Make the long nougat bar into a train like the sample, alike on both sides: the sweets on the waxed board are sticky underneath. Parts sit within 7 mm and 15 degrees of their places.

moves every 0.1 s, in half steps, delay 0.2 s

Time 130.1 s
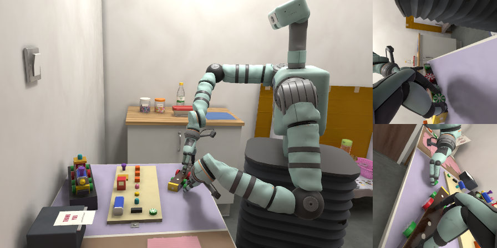C516 R507619516500600500462500408057t513489603i513582605m506536562e535531593 L506622482441576529464508407010t513477604i513446605m505463557e589603431

hold
hold
hold
hold
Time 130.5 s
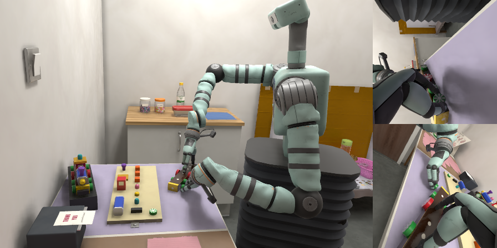C516 R507619516500600500462500408057t513489603i513582605m506536562e535531593 L504624483436571530460504408010t513477604i513446605m505463557e590603433

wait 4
L497498503
L492498506499502502500
L491496508
L489496507500500500500
Ri501492502 L491498505t501496499i500504499
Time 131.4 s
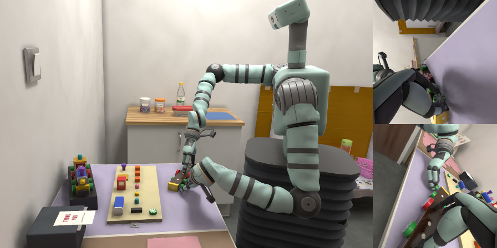C516 R507619516500600500462500408057t513489603i513582605m506536562e535531593 L503624484436570531459503409010t513477604i513446605m505463557e588604433

L495498503
hold
hold
Lt500495499i500505499
Lt500494499m500500499
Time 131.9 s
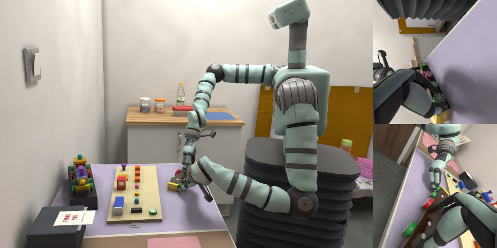C516 R507619516500600500462500408057t513489603i513582606m506536562e535531593 L502624484436571530460503408010t514477605i513447605m505463555e587604433

Li501506498
Lt500493499i501507498m500499498
hold
Lt500495499i501505499m500500499
L500498500t500498500i500502500m500501501
L503498500t500501500i500499500
Lt500502500i500499500
L503498500t500502500i500498500
Lt500502500i500498500
L503498497t500504500i500495500m500500501
L508492496i500495500m500500502
